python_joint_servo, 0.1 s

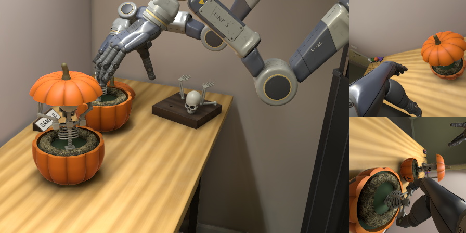R joints 45 39 -9 52 55 -84 -134, 565 -420 168, 57 -9 -81, 15 99 -1, 78, tips 15 1 125, 24 94 125, 6 94 125, -10 43 56, -22 42 51. L joints -20 47 -5 81 -11 -93 20, 591 24 341, 0 0 -100, -100 0 0, 96, tips 15 12 123, 21 -106 124, 4 -106 125, -13 -107 122, -28 -104 102. Torso joints 711. Base. Camera 856 1024 737, -33 -84 -43, -94 33 6
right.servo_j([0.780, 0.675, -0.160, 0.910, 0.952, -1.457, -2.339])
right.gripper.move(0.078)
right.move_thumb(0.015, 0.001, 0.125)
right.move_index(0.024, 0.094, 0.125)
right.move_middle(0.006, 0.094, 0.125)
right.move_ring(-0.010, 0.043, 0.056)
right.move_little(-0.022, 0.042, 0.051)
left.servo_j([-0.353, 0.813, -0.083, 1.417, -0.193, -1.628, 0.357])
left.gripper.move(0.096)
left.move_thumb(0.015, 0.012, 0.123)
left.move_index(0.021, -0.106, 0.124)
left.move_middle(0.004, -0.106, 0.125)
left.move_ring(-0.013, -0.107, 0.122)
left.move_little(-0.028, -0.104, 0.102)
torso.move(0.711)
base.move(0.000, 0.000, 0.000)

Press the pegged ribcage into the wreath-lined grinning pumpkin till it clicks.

right.servo_j([0.774, 0.682, -0.160, 0.858, 0.952, -1.433, -2.373])
right.gripper.move(0.028)
right.move_thumb(0.016, 0.033, 0.123)
right.move_index(0.023, 0.075, 0.126)
right.move_middle(0.006, 0.078, 0.124)
left.servo_j([-0.354, 0.817, -0.083, 1.406, -0.194, -1.624, 0.358])
